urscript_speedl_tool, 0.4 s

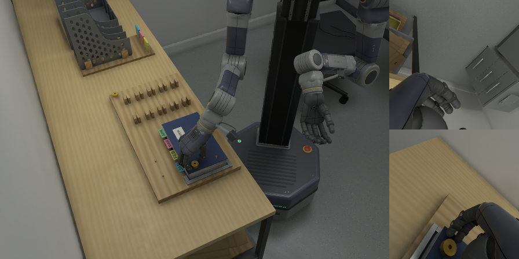R -36 1002 731, 0 100 0, -86 0 -51, 31, tips 14 24 124, 24 70 126, 6 69 125, -10 40 61, -21 39 55. L 371 863 722, 16 -2 -99, 6 -100 3, 30, tips 15 -24 124, 21 -69 126, 4 -69 125, -13 -70 122, -28 -72 109. Base. Camera 1843, -3 75 66, 100 3 0

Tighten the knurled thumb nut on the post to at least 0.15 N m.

speedl(in_tool([0.001, -0.003, -0.001, 0.00, 0.00, 0.02]), a=5) # right
rq_move(207) # right
set_thumb([0.003, 0.017, 0.000]) # right
set_index([0.000, -0.021, 0.000]) # right
set_middle([0.000, -0.016, 0.000]) # right
set_ring([0.001, 0.000, 0.011]) # right
set_little([0.001, -0.001, 0.004]) # right
speedl(in_tool([0.000, 0.000, 0.000, 0.00, 0.00, 0.00]), a=5) # left
rq_move(176) # left
set_thumb([0.000, 0.000, 0.000]) # left
set_index([0.000, 0.000, 0.000]) # left
set_middle([0.000, 0.000, 0.000]) # left
set_ring([0.000, 0.000, 0.000]) # left
set_little([0.000, 0.000, 0.000]) # left
set_base([0.000, 0.000, 0.000])
